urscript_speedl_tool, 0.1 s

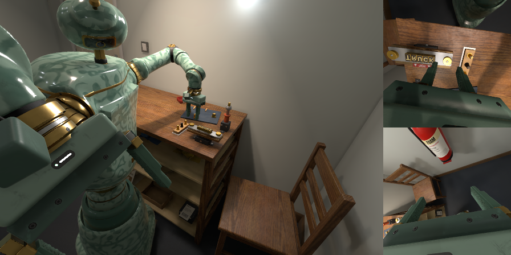R -59 205 122, 58 81 -6, -47 27 -84, 110. L 31 401 812, 0 100 0, -80 0 60, 46. Base. Camera 532, 3 50 86, 100 -6 0

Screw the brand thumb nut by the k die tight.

speedl(in_tool([0.000, 0.000, 0.000, 0.00, 0.00, 0.00]), a=5) # right
rq_move(0) # right
speedl(in_tool([0.002, 0.002, -0.143, 0.00, 0.00, 0.00]), a=5) # left
rq_move(141) # left
set_base([0.000, 0.000, 0.00])
